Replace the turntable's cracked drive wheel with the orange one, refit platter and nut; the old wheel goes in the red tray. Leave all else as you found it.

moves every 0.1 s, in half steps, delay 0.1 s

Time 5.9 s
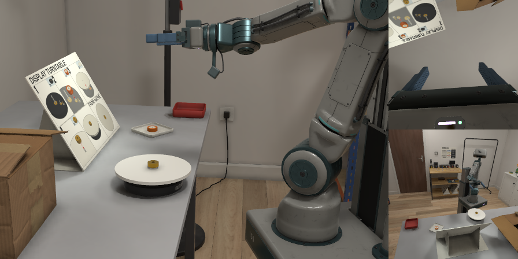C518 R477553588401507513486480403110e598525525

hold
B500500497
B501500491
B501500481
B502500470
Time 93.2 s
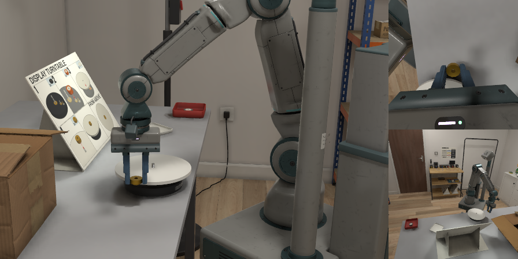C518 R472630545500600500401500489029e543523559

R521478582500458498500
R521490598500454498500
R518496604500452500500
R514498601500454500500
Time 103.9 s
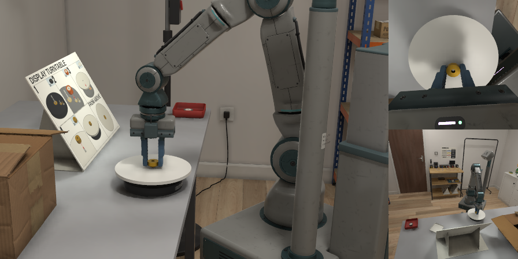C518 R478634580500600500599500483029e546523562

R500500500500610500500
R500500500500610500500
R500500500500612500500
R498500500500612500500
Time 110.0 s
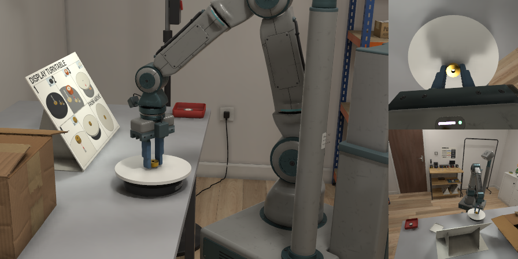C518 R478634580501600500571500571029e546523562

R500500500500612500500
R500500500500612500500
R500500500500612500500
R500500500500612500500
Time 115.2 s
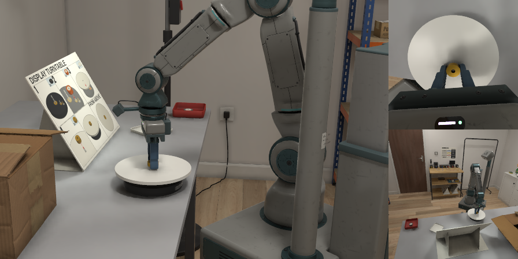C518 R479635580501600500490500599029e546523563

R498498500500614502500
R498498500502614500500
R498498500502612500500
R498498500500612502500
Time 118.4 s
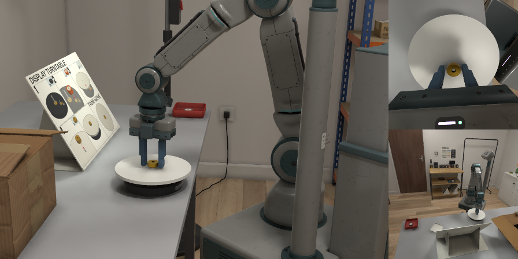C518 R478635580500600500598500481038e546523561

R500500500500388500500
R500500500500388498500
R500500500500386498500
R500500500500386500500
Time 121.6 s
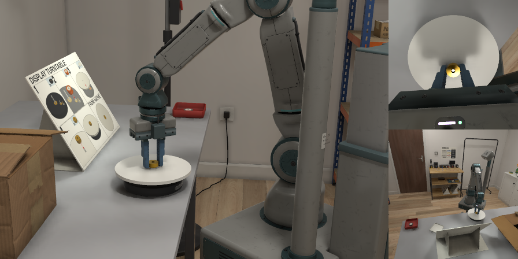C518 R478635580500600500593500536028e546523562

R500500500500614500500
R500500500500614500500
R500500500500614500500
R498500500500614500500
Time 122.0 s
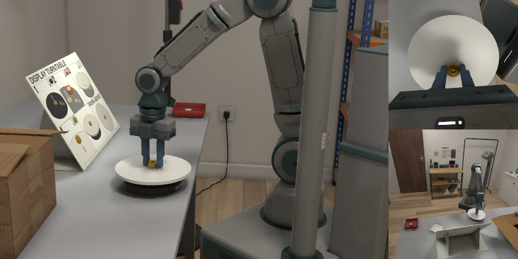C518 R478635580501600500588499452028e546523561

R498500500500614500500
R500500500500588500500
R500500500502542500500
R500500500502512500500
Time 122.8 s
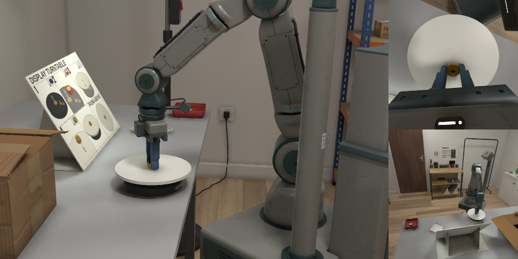C518 R478635580501600500533500405027e545523560

R500500500500534500500
hold
hold
R500500500500504500519
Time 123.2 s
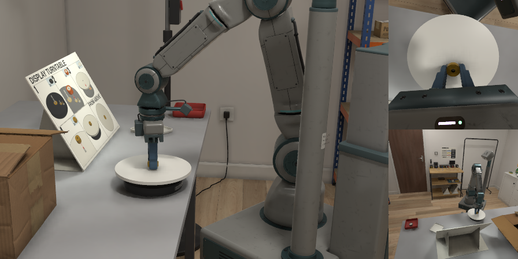C518 R478635580501600500516500401027e545523560

hold
hold
hold
R502496500
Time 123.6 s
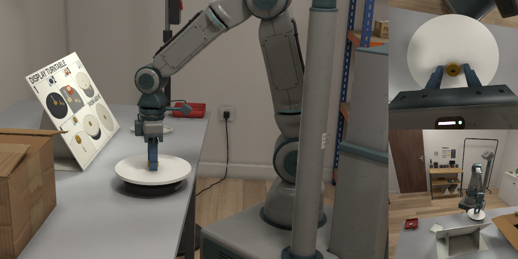C518 R478635580501600500514500401046e545523560

R500476500500502502500
R500452500497500508500
R497438491482500525500
R497430483468500548500
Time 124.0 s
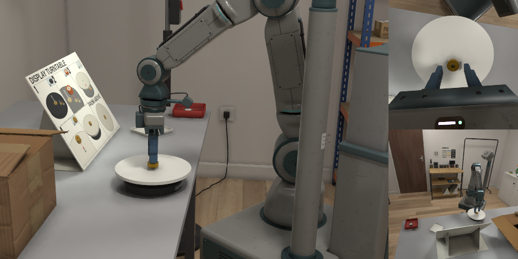C518 R478628580496600497514498401046e549522559

R507418483464500559500
R519410485466500559500
R524424488474500549500e606506484
R523448494484500534500e580510493
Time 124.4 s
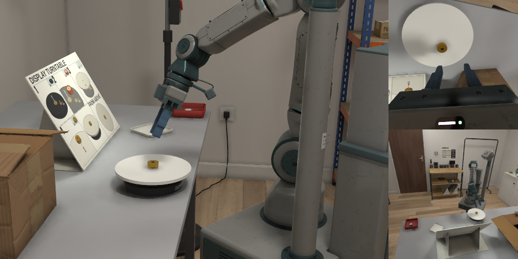C518 R480610576456586474518480404046e573520555

R513474496493500517500
hold
hold
hold
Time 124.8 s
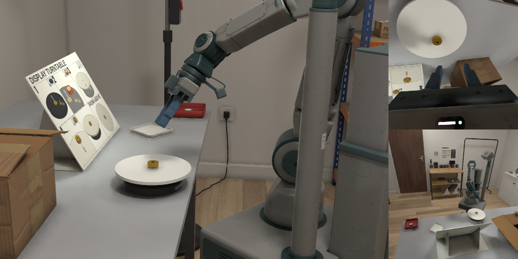C518 R483605575446579471521478405046e584522553

hold
hold
hold
hold
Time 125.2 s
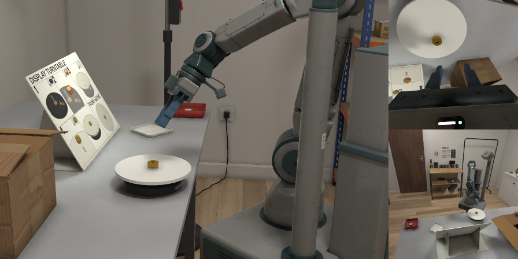C518 R483605575446579470521478405046e584522553

hold
hold
hold
hold
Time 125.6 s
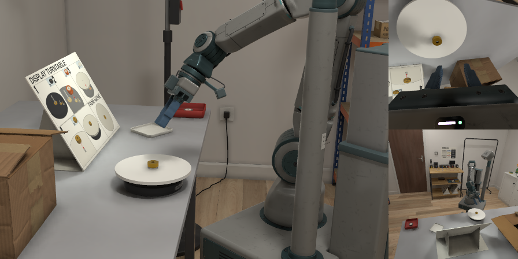C518 R483605575447579470521478405046e584522553

done
